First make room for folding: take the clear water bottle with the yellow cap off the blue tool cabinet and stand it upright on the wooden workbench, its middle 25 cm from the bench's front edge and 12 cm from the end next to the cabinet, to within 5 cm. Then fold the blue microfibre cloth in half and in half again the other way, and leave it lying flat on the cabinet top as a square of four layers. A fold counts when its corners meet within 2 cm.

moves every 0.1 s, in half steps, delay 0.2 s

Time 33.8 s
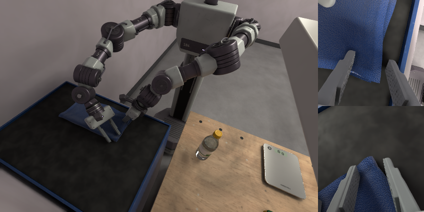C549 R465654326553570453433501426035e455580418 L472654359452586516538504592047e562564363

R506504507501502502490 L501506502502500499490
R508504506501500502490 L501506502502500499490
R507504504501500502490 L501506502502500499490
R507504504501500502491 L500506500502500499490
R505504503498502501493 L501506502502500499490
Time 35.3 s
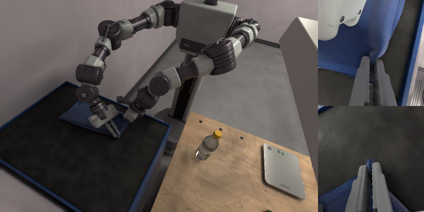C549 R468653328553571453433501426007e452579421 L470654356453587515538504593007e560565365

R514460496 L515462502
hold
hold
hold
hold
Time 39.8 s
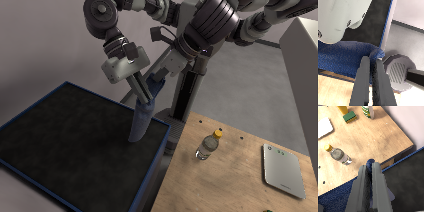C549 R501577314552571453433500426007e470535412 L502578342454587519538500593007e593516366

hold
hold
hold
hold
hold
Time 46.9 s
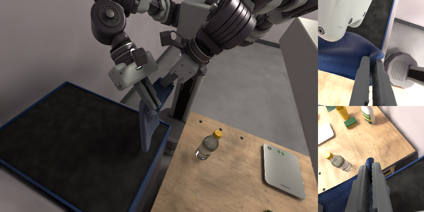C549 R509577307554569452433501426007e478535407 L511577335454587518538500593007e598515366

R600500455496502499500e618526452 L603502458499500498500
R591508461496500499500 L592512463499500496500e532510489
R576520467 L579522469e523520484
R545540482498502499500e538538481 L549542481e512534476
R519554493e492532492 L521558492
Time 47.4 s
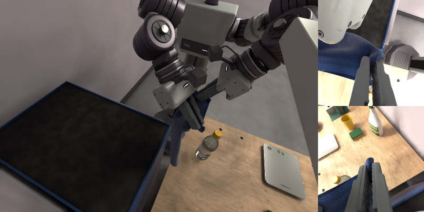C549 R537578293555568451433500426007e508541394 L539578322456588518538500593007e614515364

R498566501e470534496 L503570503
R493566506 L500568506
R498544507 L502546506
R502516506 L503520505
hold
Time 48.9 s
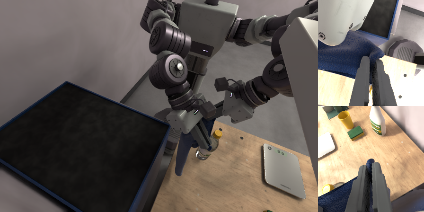C549 R543593291555567450433500426007e503547393 L544594319457588518538500593007e619523359

hold
hold
hold
hold
hold
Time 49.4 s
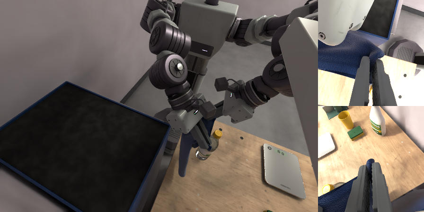C549 R542593291555567450433501426007e503548393 L544594319457588518538500593007e618523359

hold
hold
hold
hold
hold
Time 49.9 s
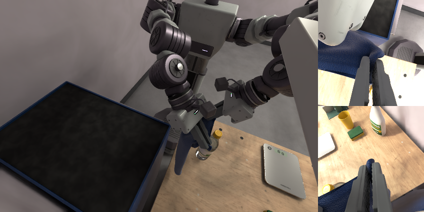C549 R542593291555567450433500426007e503548393 L544594319457588518538500593007e618523359

hold
hold
hold
hold
hold
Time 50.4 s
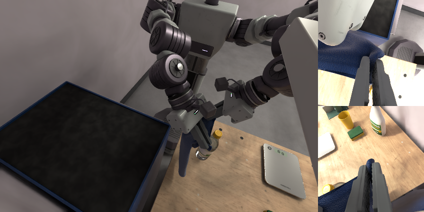C549 R543593291555567450433500426007e503548393 L544594319457588518538500593007e618523359

hold
hold
R464500520 L468502521
R434500532 L438502533
R414498542 L418504541
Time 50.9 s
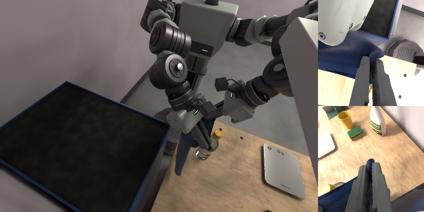C549 R542593291555567451433500426007e500547394 L543594319457588518538500593007e618523359

R412500542 L414504544
R418500541 L422504542
R424500539 L427502538
R422500540 L424504539
R416502541 L416506543
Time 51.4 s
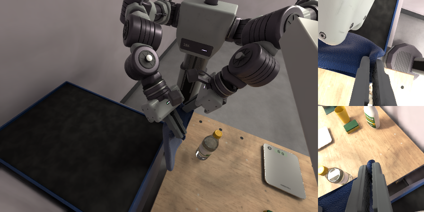C549 R523593300555567450432500426007e479546402 L524594328457589518538500592007e606524358

R412504542 L413506544
R410504543 L413506544
R410504543 L413506544
R412504542 L413506544
R416504543 L414508544
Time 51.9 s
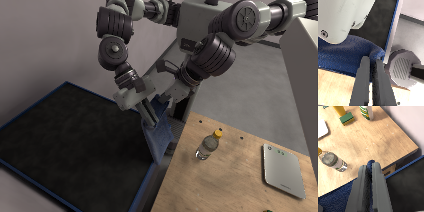C549 R505594308555567450432500426007e467546410 L506595336457589518538500593007e593525360

R420508542 L420512542
R426520539 L426522539
R435534534 L433536537501498502500
R443552528 L444554532
R451562526 L451564526501498504500
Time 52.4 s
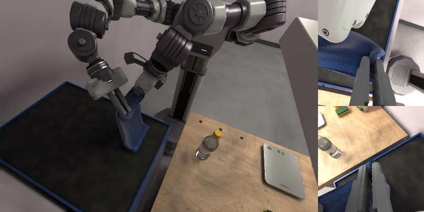C549 R482597318555567450432500426007e455547421 L483599346457589518538499593007e572531367

R454568523 L455570525501498504500
R455570525 L455572527501498504500
R455566527501500502500 L455568527501498504500
R453566527 L454568529501498504500
R455564525501500502500 L455566527501496504500
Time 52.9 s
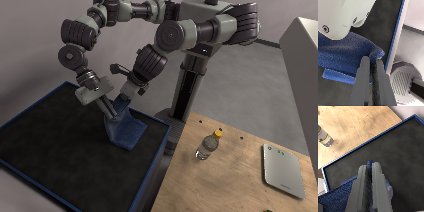C549 R469614324555567450433500426007e450556424 L471615352455588518537500593007e562543368

R463562523501500502500 L461566525501498504500
R492548508 L492552510
R527534493503500503500 L528536495
R554524479 L555526481502502501500
R567522474503500503500 L568526477502504501500
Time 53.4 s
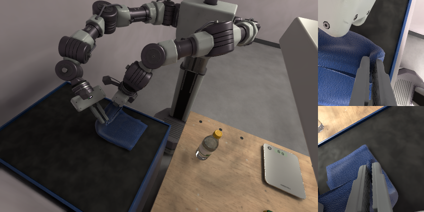C549 R461628328554568451433500426007e449563424 L462629355453586518535500594007e558553369

R564526475501502504500 L567528478
R554528479501502504500 L555528481500504500500
R532518489 L533520491
L515508500
hold
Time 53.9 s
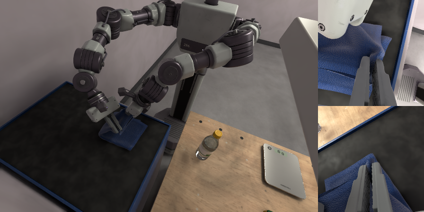C549 R475635321552571453433500426007e453567418 L477636349453586519538500593007e569554360

hold
hold
hold
hold
R502498501 L503498503
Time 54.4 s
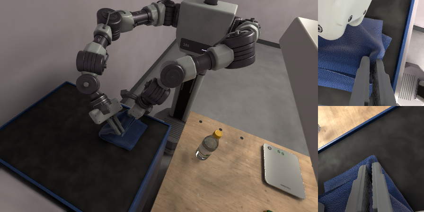C549 R475636321552571453433500426007e453567418 L477637349453586519538500592007e569554360

R509502495 L510502497
R522510482 L523510484
R535518470 L536518474
R541520466 L541522468
R533516475 L535518476
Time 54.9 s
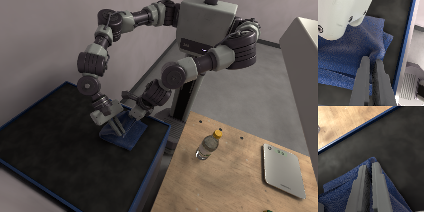C549 R478637319552571453433500426007e457568415 L480638347453586519538500592007e572555358

R517506487 L518508489
hold
hold
hold
hold
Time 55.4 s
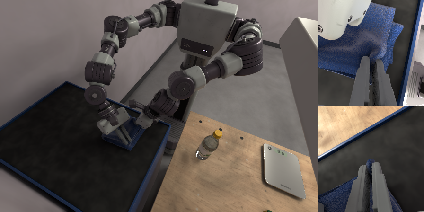C549 R483640314552571453433500426007e461570411 L485641342453586519538500592007e574557357

L505498503
R507500502 L509500502
R524508498 L525510500
R544520494 L545522496499500498500
R558530491 L558530493
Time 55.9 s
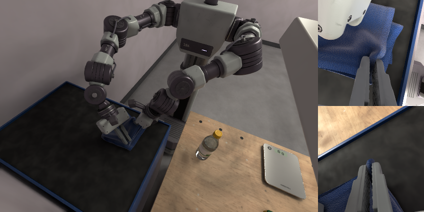C549 R483641314552571453433500426007e461571411 L485641342453586519538500592007e576557356

R557532489 L560532492501500498500
R551532490 L552534492
R542532493 L545534496
R534532495 L537536498
R531534498 L533534499499500498519
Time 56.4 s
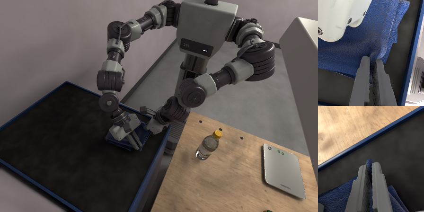C549 R495648311552571453433500426007e465575408 L497648339454587519538500593007e584559352

R520522499 L524520506
L517500508500500500540
L513490511
L511488511
L506492509
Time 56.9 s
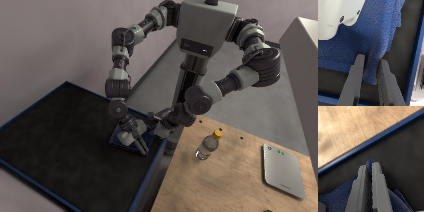C549 R501654310552571452433500426007e468580406 L504654339454587519538500592026e589561350

L503490503500496500500
L500472500500484500500
L499452498500472500500
L501454496500464500500
L501470498500462500500
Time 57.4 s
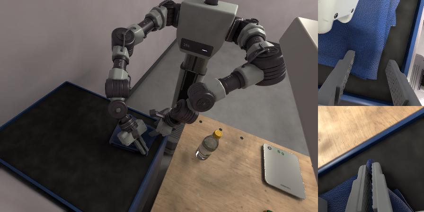C549 R501654310552571452433500426007e468580406 L505650340453587516531500595052e594557349

L501484496500462500500
L499492496500462500497
L499494496500462500500
L501494498500462500500
L503492497500462500500
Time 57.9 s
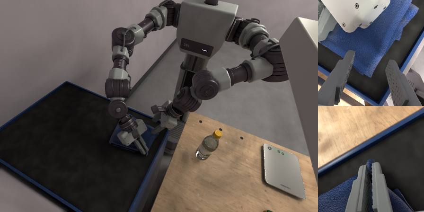C549 R501654310552571452433500426007e468580406 L505644339450587500498500600051e597555349

L503494497500462500500
L501494496498462501500
L501494498498462501500
L503494497499460498500
L505494497499460498497
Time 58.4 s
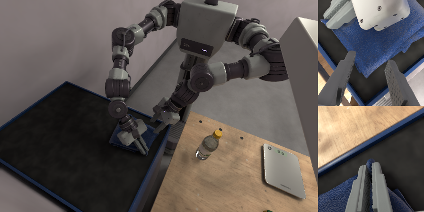C549 R501654310552571452432500426007e468580406 L505643337453587483465500594049e595555349

L503494497500462500497
L506496498500462500500
L506496498500462500500e460496513
L506494498500462500500
L506494498500462500500
